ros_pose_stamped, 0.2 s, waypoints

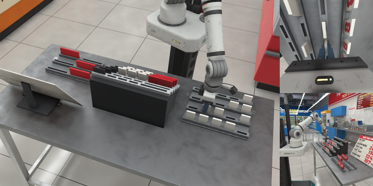R 442 466 38, 0 0 -100, 94 34 0, 7. Base. Camera 1303 768 957, -56 -44 -70, -64 77 3
pose: {position: {x: 0.4420, y: 0.4663, z: 0.0379}, orientation: {x: 0.573, y: 0.819, z: 0.001, w: 0.002}}
gripper: {position: 0.0073}
base: {forward: 0.0000, left: 0.0000, turn_left: 0.000}

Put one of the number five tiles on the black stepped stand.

pose: {position: {x: 0.4421, y: 0.4663, z: 0.0556}, orientation: {x: 0.573, y: 0.819, z: 0.002, w: 0.002}}
gripper: {position: 0.0003}
base: {forward: -0.0001, left: 0.0000, turn_left: 0.000}
